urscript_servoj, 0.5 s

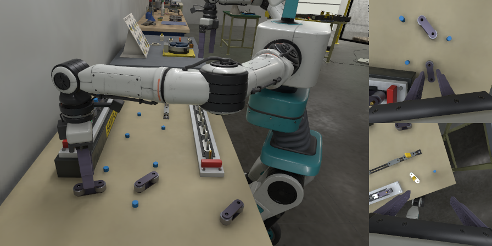R joints 133 48 -122 100 -63 88 -137, 449 -269 187, 0 0 -100, 0 -100 0, 128. L joints 120 83 -124 74 -85 87 34, 392 621 48, 0 -1 -100, -70 71 0, 38. Torso joints 339. Base. Camera -28 985 479, 37 -81 -46, -90 -44 5
servoj([2.3179, 0.8431, -2.1207, 1.7380, -1.0995, 1.5429, -2.3884]) # right
rq_move(0) # right
servoj([2.0942, 1.4530, -2.1609, 1.2872, -1.4898, 1.5227, 0.5887]) # left
rq_move(180) # left
set_torso([0.339])
set_base([0.000, 0.000, 0.0000])

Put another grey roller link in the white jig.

servoj([2.3174, 0.8421, -2.1206, 1.7373, -1.0992, 1.5430, -2.3883]) # right
servoj([2.0665, 1.4553, -2.1672, 1.2926, -1.4889, 1.4845, 0.5907]) # left
set_base([0.000, 0.000, 0.0001])
